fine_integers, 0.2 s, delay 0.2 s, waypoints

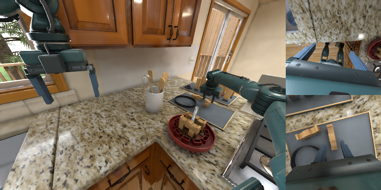R 530 -667 76, 14 -35 -93, -94 -34 -1, 44. L 408 85 301, 0 0 -100, 0 -100 0, 110. Base. Camera 116 -29 435, 83 -28 -48, -31 -95 0
52959,-66737,7596,23666,-16636,4695,4410,40797,8524,30089,31408,23,7,11000,0,0,0

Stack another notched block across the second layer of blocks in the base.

52944,-66621,6547,23665,-16595,4781,4410,40787,8525,30093,31408,23,6,11000,-38,0,-4
